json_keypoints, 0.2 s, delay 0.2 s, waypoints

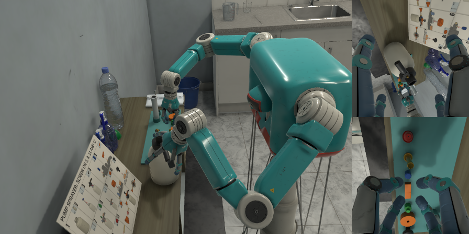R 463 -292 118, 9 2 -100, 65 -76 4, 31, tips 0 -24 122, 21 0 121, 0 21 121, -21 0 121. L 478 176 289, 39 -44 -81, 82 57 9, 126, tips 0 72 123, 72 0 124, 0 -73 124, -73 0 123. Base. Camera 431 1061 981, 0 -85 -53, -100 5 -8
{"right": {"points": [452.1, -295.0, 237.4, 446.2, -272.9, 116.9, 479.5, -311.6, 119.0], "thumb": [0.0, -23.5, 121.7], "index": [21.4, 0.0, 121.4], "middle": [0.0, 21.0, 121.2], "ring": [-21.0, 0.0, 121.2]}, "left": {"points": [430.6, 228.1, 386.4, 537.3, 217.4, 295.7, 418.1, 133.9, 282.9], "thumb": [0.0, 72.4, 123.4], "index": [72.5, 0.0, 123.5], "middle": [0.0, -72.6, 123.5], "ring": [-72.6, 0.0, 123.1]}, "base": [0.0, 0.0, 0.000]}

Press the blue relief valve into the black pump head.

{"right": {"points": [458.9, -304.8, 191.8, 442.2, -280.9, 71.8, 479.5, -325.7, 71.8], "thumb": [0.0, -25.5, 123.7], "index": [25.7, 0.0, 123.0], "middle": [0.0, 25.4, 122.8], "ring": [-25.4, 0.0, 122.8]}, "left": {"points": [430.9, 229.4, 386.7, 537.3, 218.0, 295.8, 417.6, 135.3, 283.3], "thumb": [0.0, 73.1, 123.1], "index": [71.8, 0.0, 123.6], "middle": [0.0, -72.5, 123.6], "ring": [-72.6, 0.0, 123.0]}, "base": [0.1, -0.1, 0.000]}
